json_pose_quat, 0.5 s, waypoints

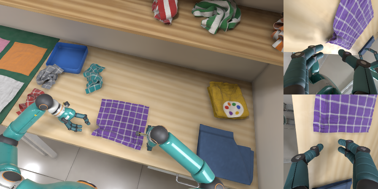R 462 -200 872, 25 15 -96, 95 13 27, 38, tips 0 -28 146, 12 27 147, -12 27 147. L 437 144 878, 4 -59 -80, 44 -72 55, 38, tips 0 28 146, 12 -27 147, -12 -27 147. Base. Camera 101 -195 1842, 53 8 -84, 24 -97 6
{"right": {"position": [0.462, -0.200, 0.872], "rotation": [0.048, 0.645, 0.750, 0.139], "gripper": 0.038, "thumb": [0.000, -0.028, 0.146], "index": [0.012, 0.027, 0.147], "middle": [-0.012, 0.027, 0.147]}, "left": {"position": [0.437, 0.144, 0.878], "rotation": [0.308, 0.925, 0.218, -0.053], "gripper": 0.038, "thumb": [0.000, 0.028, 0.146], "index": [0.012, -0.027, 0.147], "middle": [-0.012, -0.027, 0.147]}, "base": [0.000, 0.000, 0.000]}

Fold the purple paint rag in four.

{"right": {"position": [0.478, -0.189, 0.885], "rotation": [0.009, 0.659, 0.744, 0.113], "gripper": 0.041, "thumb": [0.000, -0.029, 0.146], "index": [0.012, 0.029, 0.147], "middle": [-0.012, 0.028, 0.147]}, "left": {"position": [0.454, 0.139, 0.891], "rotation": [0.252, 0.898, 0.357, -0.055], "gripper": 0.041, "thumb": [0.000, 0.029, 0.146], "index": [0.012, -0.029, 0.147], "middle": [-0.012, -0.029, 0.147]}}
